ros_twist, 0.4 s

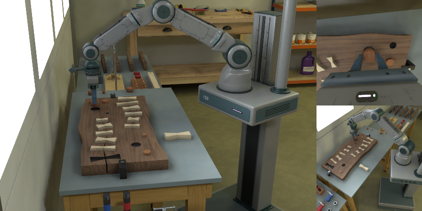R 610 -326 85, -1 0 -100, -44 -90 1, 40. Base. Camera 1357 1238 723, -54 -76 -36, -82 58 0

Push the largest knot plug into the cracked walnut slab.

twist: {linear: {x: 0.000, y: 0.000, z: -0.019}, angular: {x: 0.00, y: 0.00, z: 0.00}}
gripper: {position: 0.030}
cmd_vel: {linear: {x: 0.000, y: 0.000}, angular: {z: 0.000}}
